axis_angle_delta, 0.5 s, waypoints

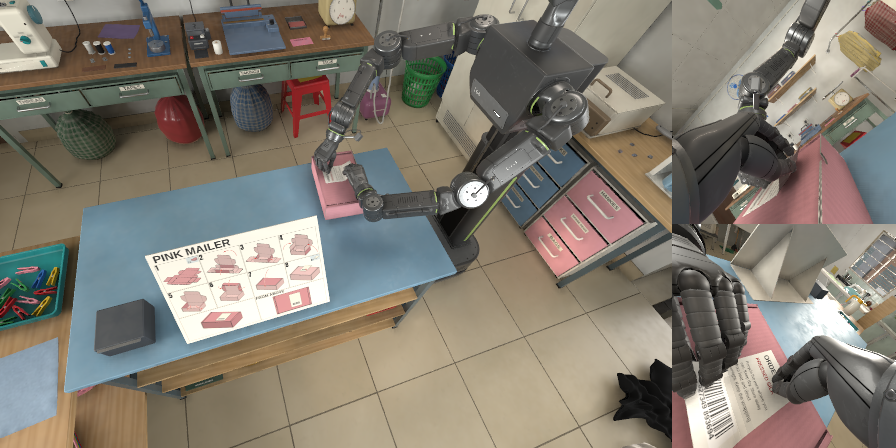R 645 -69 907, -5 9 -99, 88 47 -1, 0, tips 12 34 104, 18 42 105, 4 39 104, -11 42 102, -23 44 92. L 566 -24 918, 1 -74 -67, -2 67 -74, 2, tips 11 -31 105, 18 -48 105, 4 -45 106, -10 -43 100, -23 -43 92. Base. Camera 918 671 1777, -22 -49 -84, -95 32 6

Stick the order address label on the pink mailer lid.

right position: 0.0 -0.1 -0.3; rotation: -0.09 0.95 -0.28 0.1; thumb: 0.1 0.4 -0.1; index: 0.0 -0.2 -0.1; middle: 0.0 0.1 0.1; ring: 0.0 0.2 0.1; little: 0.0 0.1 0.0
left position: -0.9 6.0 1.1; rotation: -0.08 0.02 1.00 1.0; gripper: 3.3; thumb: 0.2 1.7 -0.2; index: 0.0 -1.1 0.1; middle: 0.0 -1.5 0.0; ring: -0.1 -1.6 0.2; little: -0.1 -1.8 0.0
base: 0.0 0.0 0.0
